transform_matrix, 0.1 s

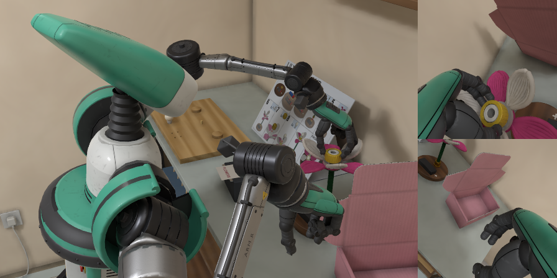R 278 -319 1136, -1 0 -100, 96 30 -1, 37, tips 15 21 124, 24 73 126, 6 73 126, -10 40 66, -21 39 60. L 588 71 1028, 0 0 -100, -82 57 0, 35, tips 16 -20 124, 24 -71 125, 6 -70 125, -10 -42 56, -22 -41 51. Base. Camera -39 -837 1649, 26 84 -47, 95 -32 -4
right matrix: -0.296 0.955 -0.005 0.278 0.955 0.296 -0.004 -0.319 -0.002 -0.006 -1.000 1.136; gripper: 0.037; thumb: 0.015 0.021 0.124; index: 0.024 0.073 0.126; middle: 0.006 0.073 0.126; ring: -0.010 0.040 0.066; little: -0.021 0.039 0.060
left matrix: -0.572 -0.820 -0.001 0.588 -0.820 0.572 0.004 0.071 -0.003 0.003 -1.000 1.028; gripper: 0.035; thumb: 0.016 -0.020 0.124; index: 0.024 -0.071 0.125; middle: 0.006 -0.070 0.125; ring: -0.010 -0.042 0.056; little: -0.022 -0.041 0.051
base: 0.000 0.000 0.000

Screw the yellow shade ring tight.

right matrix: -0.296 0.955 -0.006 0.279 0.955 0.296 -0.004 -0.319 -0.002 -0.007 -1.000 1.135; thumb: 0.015 0.020 0.125; index: 0.024 0.072 0.126
left matrix: -0.869 -0.495 0.001 0.588 -0.495 0.869 0.004 0.069 -0.003 0.003 -1.000 1.026; gripper: 0.021; thumb: 0.017 -0.035 0.121; index: 0.023 -0.064 0.124; middle: 0.006 -0.064 0.123; ring: -0.010 -0.042 0.057; little: -0.021 -0.041 0.051
